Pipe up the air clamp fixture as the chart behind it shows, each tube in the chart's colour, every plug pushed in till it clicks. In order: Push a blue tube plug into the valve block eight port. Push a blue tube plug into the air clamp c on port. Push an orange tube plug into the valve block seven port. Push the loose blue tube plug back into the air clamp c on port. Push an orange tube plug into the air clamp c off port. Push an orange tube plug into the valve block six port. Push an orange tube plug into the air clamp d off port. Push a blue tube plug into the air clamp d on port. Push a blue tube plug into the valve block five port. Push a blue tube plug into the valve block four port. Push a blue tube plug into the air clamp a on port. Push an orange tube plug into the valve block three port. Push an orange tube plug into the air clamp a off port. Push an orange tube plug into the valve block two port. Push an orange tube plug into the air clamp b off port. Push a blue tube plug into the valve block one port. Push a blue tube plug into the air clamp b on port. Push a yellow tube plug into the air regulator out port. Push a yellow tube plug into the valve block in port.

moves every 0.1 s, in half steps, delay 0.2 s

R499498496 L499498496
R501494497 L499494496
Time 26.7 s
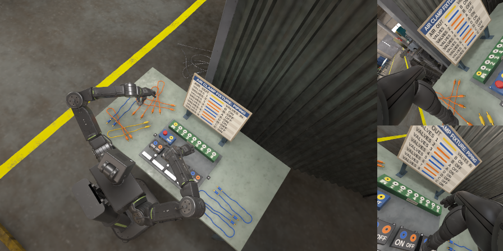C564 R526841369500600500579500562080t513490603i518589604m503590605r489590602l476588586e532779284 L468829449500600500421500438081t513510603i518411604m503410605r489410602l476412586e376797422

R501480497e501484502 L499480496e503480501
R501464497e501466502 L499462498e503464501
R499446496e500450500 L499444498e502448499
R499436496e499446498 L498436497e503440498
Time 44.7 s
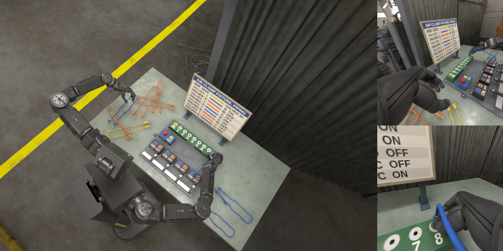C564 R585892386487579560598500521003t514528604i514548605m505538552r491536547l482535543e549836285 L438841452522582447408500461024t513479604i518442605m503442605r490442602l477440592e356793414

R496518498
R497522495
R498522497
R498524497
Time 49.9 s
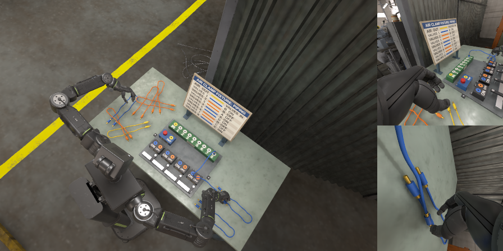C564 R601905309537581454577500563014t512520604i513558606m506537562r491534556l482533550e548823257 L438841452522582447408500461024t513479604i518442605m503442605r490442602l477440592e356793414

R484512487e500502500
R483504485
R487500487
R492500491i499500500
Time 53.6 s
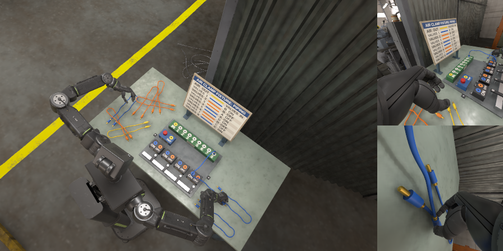C564 R600911308536581454578500562012t507522604i513555605m506537558r492534552l482533547e548825259 L438841452522582447408500461024t513479604i518442605m503442605r490442602l477440592e356793414

Ri500498500l500500501
hold
Rl500500501
Rl501500501
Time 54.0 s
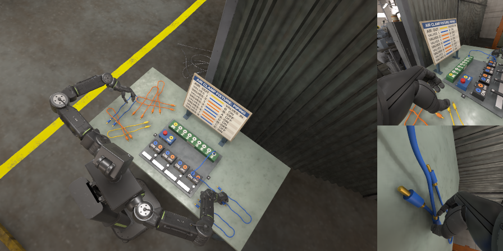C564 R600911308536581454578500562011t512522604i513556605m506537562r492533555l482533548e548825259 L438841452522582447408500461024t513479604i518442605m503442605r490442602l477440592e356793414

hold
hold
hold
hold
R497500499
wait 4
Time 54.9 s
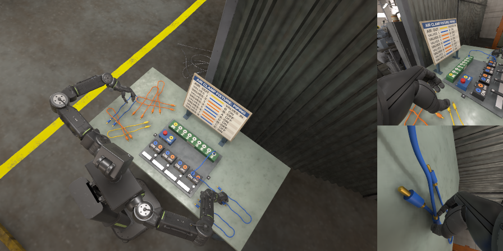C564 R599911309536581454578500562011t512523604i513555605m506537562r492533555l482533550e548825259 L438841452522582447408500461024t513479604i518442605m503442605r490442602l477440592e356793414

R498500497t501502500i500497500
Rt501504500i501495500
R499500496t501504500i501495500
Rt500504500i500495500
Rt500499500i500494500
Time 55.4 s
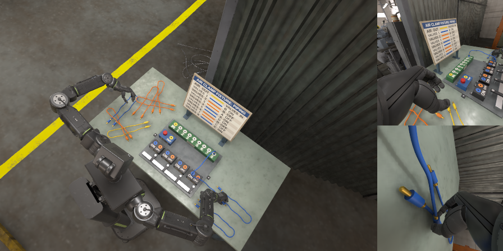C564 R599911308536581454578500562008t512524604i513553605m506537562r492533555l482533550e548826259 L438841452522582447408500461024t513479604i518442605m503442605r490442602l477440592e356793414

Ri500493500
Ri501492499
R498500497t501502500
Rt502514497i503486495m500500499r500500499l500500499
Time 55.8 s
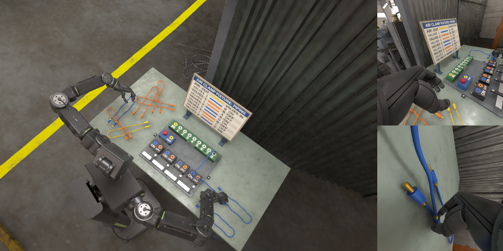C564 R599911308537581454578500562006t512525605i513550606m506537562r492533555l482533550e548825258 L438841452522582447408500461024t513479604i518442605m503442605r490442602l477440592e356793414

Rt503525492i505477489m500500497r500500498l500500498
Rt504531487i506470483r500500497
Rm500500497l500500498
Rm500500497r500500498l501500498
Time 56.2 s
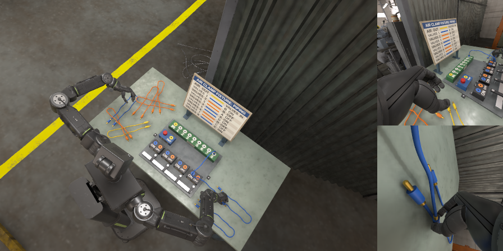C564 R599911308537581454578500562004t512525605i514547606m506537561r492533554l482533549e548825258 L438841452522582447408500461024t513479604i518442605m503442605r490442602l477440592e356793414

R499496498r500500498
R499494498t504530487i506470483m500500497r500500498l500500498
Rr500500498
R501496497
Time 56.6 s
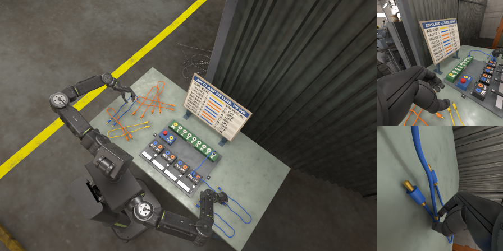C564 R599911308537581454578500562003t511526605i513546606m506537557r492533552l483533546e548825258 L438841452522582447408500461024t513479604i518442605m503442605r490442602l477440592e356793414

Ri506469483m500500498r500501498l500501498
hold
R499498498
hold
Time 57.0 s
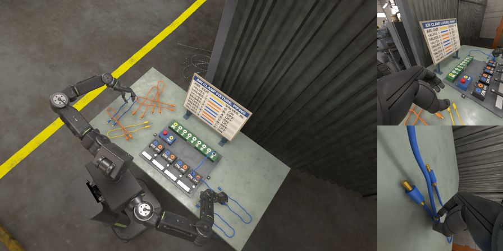C564 R599910308536581454578500562003t509526604i514546606m506537555r492534549l482534545e548825258 L438841452522582447408500461024t513479604i518442605m503442605r490442602l477440592e356793414

Rm500501499r499501499l500501499
hold
hold
R499502498
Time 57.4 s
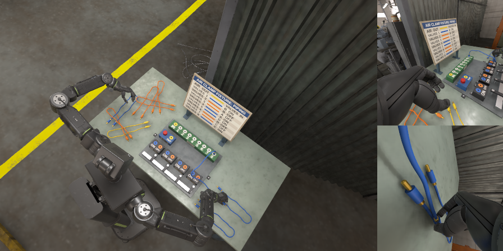C564 R599910308536581454578500562002t507526604i514545606m506537553r492534548l482534543e548825258 L438841452522582447408500461024t513479604i518442605m503442605r490442602l477440592e356793414

R499504498t508524491i504476488r500501499
R499506498t504510498i501490497r500501500
Rt501499500i500501500r500499500
R499502498t501499500i500501500r500499500
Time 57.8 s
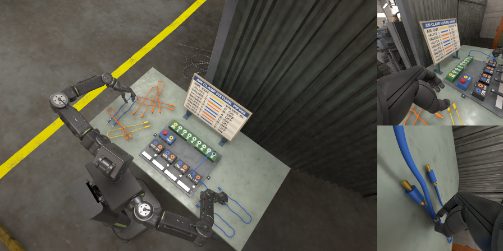C564 R599910308536581454578500562002t505526604i514545606m506538553r491535547l482535543e548825258 L438841452522582447408500461024t513479604i518442605m503442605r490442602l477440592e356793414

Rt501499500i500502500
Rt501499500i500503500
Rt501497500i499506500m500500501r500500501l500500501
Rt504495500i499512499m500501503r500500503l500499503
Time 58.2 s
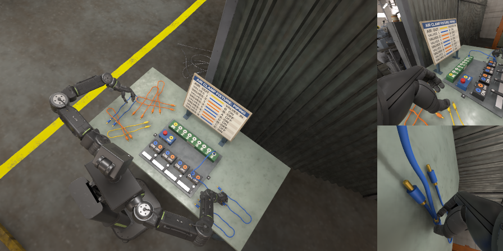C564 R599911308537581454578500562006t505523604i514546606m506538553r491535547l482535543e548825258 L438841452522582447408500461024t513479604i518442605m503442605r490442602l477440592e356793414

Rt505497500i498511498m500500504r500499503l501497503
Rt505500500i499505499m500499506r500499505l500499503
Rt503503500i500499500
Rt502504500m499500503r500500503l500500501
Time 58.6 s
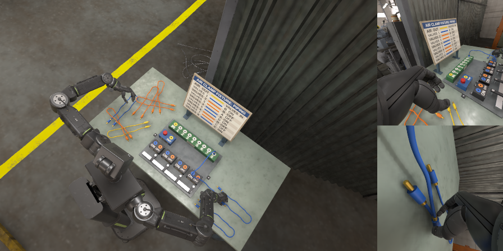C564 R599911308536581454578500562015t509519604i513556605m506538555r491534550l482534545e548826258 L438841452522582447408500461024t513479604i518442605m503442605r490442602l477440592e356793414

Rm499500502r500501503l500500501
Rr500500502l500500501
Rm500500502l501500501
R499500498l501500501
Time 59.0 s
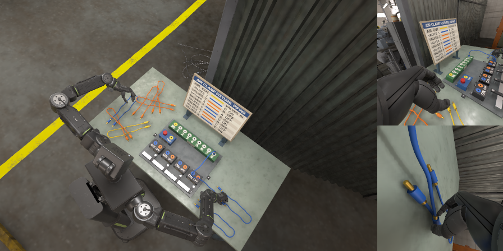C564 R599911308536581454578500562012t512522604i513556605m505537560r492534554l482533547e548826258 L438841452522582447408500461024t513479604i518442605m503442605r490442602l477440592e356793414

Rl500500501
Rm500500501l500500501
Rl500500501
hold
R501500497l500500501
R499500496t501504500i500497500
hold
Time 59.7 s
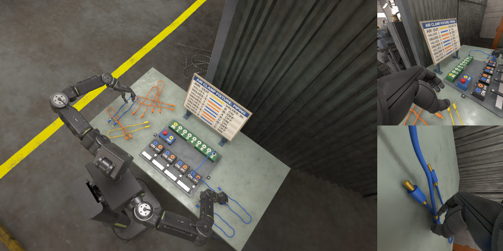C564 R599911308536581454578500562011t512523604i513556605m505537562r492534555l482533549e548826258 L438841452522582447408500461024t513479604i518442605m503442605r490442602l477440592e356793414

Rt500504500i500497500
R498500497t500504500i500496500
R498498497t500499500
R499494496i500495500
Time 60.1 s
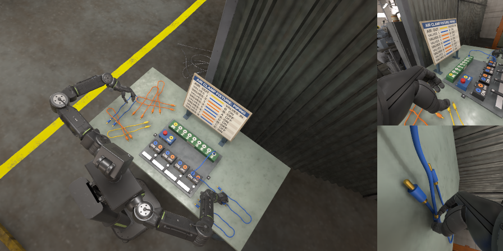C564 R599911308536581454578500562007t513526604i513554605m505537562r492534555l482533550e548826258 L438841452522582447408500461024t513479604i518442605m503442605r490442602l477440592e356793414

R501492497i501494500
Ri501494500
Rt501507499i501494498
R499498498t502519494i503484493m500500498r500501498l501500499
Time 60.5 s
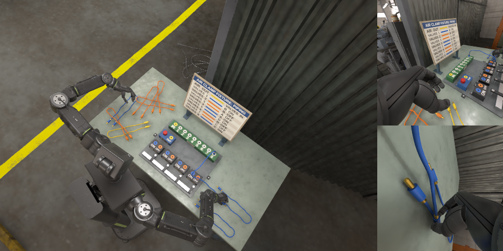C564 R599910308536581454578500562006t513524605i513550606m505537562r492534555l482533550e548825258 L438841452522582447408500461024t513479604i518442605m503442605r490442602l477440592e356793414

Rt503528489i505476487m500500497r500500497l501500498
Rt503530487i505473485
Rm500500497r500500498l500500498
Ri505474486r500500498l500500498
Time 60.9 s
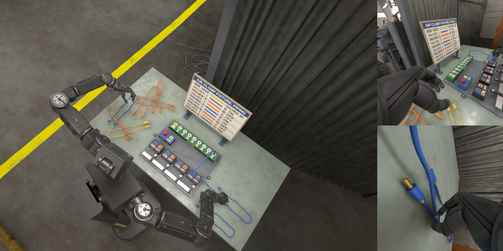C564 R599910308536581454578500562003t512527604i515548605m505537561r492534554l482533549e548825257 L438841452522582447408500461024t513479604i518442605m503442605r490442602l477440592e356793414

R497482499504498502500m500500497r500500498
R496458501506498506500r500500498l501501498
R492420503516500513500
R487384506527500523500m500500498r500500498l500500498e479442432
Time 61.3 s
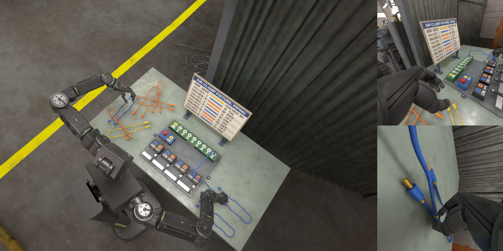C564 R599910308536581454578500562003t511527604i514548605m505537557r492534551l482533546e548825257 L438841452522582447408500461024t513479604i518442605m503442605r490442602l477440592e356793414

R482356509537500531500e470438422
R481344510543498536500e463442419
R480340513545498540500m500500498r500501499l500501499
R480338513547498538500
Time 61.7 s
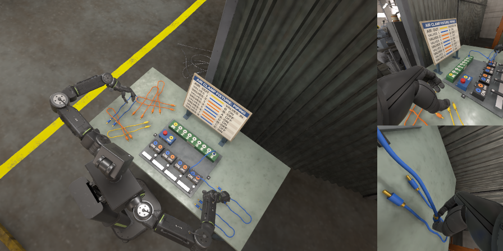C564 R597894309527590465578501562003t510527604i514548605m505537555r492534549l482534544e545817247 L438841452522582447408500461024t513479604i518442605m503442605r490442602l477440592e356793414

R479338516548498540500
R477340515548498540500
R469348523546498541500t507528488r500501499
R454358533548498543500
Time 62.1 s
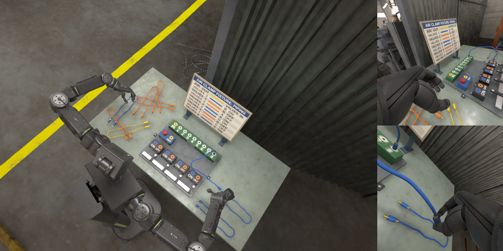C564 R594868312507599489578501563002t509527604i514548605m505537553r492534548l482535543e539810236 L438841452522582447408500461024t513479604i518442605m503442605r490442602l477440592e356793414

R433386551548498543500
R411422568545498540500
R395462584540500536500
R385496590534500533500
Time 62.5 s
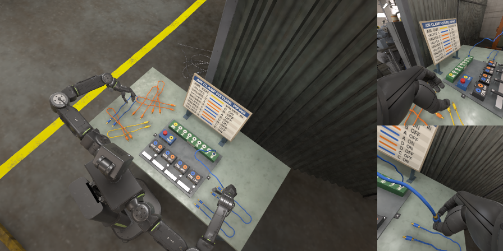C564 R586845318484597516577502564002t510527604i514548605m505537553r492535547l482535543e536808232 L438841452522582447408500461024t513479604i518442605m503442605r490442602l477440592e356793414

R380516594530500531500
R378526595528498527500t508528487r499501499e514500522
R378530595528498527500e522498529
R376532596528498525500e528500539
